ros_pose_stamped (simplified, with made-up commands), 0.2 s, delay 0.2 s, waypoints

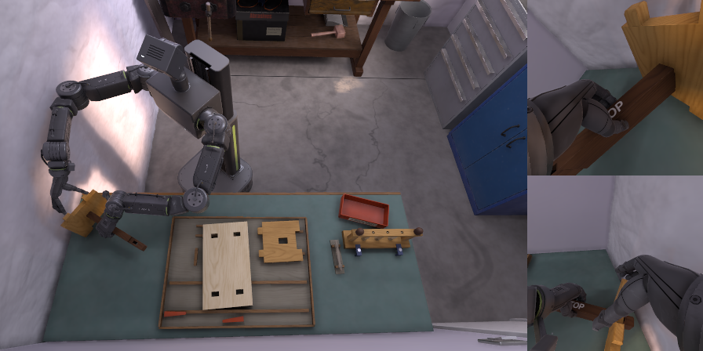R 644 -4 254, -2 50 -86, 100 3 0, 81, tips 13 -11 103, 18 89 104, 4 89 105, -11 90 102, -24 88 86. L 640 85 94, 1 -16 -99, -100 -2 -1, 21, tips 15 -22 105, 17 -55 106, 3 -54 106, -11 -52 102, -23 -50 92. Base. Camera 509 748 1306, -36 -24 -90, -63 77 5
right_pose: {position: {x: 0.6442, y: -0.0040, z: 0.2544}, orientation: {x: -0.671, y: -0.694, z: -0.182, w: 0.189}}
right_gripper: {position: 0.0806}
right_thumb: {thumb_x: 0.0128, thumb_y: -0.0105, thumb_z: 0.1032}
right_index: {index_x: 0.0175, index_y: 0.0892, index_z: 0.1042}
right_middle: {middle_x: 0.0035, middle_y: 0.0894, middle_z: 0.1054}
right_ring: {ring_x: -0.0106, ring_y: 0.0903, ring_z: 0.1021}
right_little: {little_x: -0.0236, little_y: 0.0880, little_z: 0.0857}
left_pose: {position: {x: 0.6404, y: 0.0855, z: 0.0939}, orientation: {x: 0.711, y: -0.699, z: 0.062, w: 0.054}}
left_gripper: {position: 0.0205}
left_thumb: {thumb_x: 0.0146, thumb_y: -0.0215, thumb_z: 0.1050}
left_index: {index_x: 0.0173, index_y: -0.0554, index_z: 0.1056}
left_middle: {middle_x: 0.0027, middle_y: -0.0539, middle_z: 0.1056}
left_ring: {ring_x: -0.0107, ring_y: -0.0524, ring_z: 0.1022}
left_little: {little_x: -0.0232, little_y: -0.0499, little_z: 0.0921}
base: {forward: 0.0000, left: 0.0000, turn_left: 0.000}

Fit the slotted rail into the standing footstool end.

right_pose: {position: {x: 0.6441, y: -0.0037, z: 0.2543}, orientation: {x: -0.671, y: -0.693, z: -0.182, w: 0.191}}
right_thumb: {thumb_x: 0.0126, thumb_y: -0.0104, thumb_z: 0.1036}
right_index: {index_x: 0.0176, index_y: 0.0888, index_z: 0.1045}
right_middle: {middle_x: 0.0035, middle_y: 0.0896, middle_z: 0.1054}
right_ring: {ring_x: -0.0105, ring_y: 0.0896, ring_z: 0.1021}
right_little: {little_x: -0.0237, little_y: 0.0876, little_z: 0.0857}
left_pose: {position: {x: 0.6402, y: 0.0882, z: 0.0726}, orientation: {x: 0.702, y: -0.690, z: 0.135, w: 0.114}}
left_gripper: {position: 0.0065}
left_thumb: {thumb_x: 0.0145, thumb_y: -0.0449, thumb_z: 0.0969}
left_index: {index_x: 0.0176, index_y: -0.0433, index_z: 0.1017}
left_middle: {middle_x: 0.0032, middle_y: -0.0485, middle_z: 0.1037}
left_ring: {ring_x: -0.0107, ring_y: -0.0513, ring_z: 0.1020}
left_little: {little_x: -0.0240, little_y: -0.0500, little_z: 0.0921}
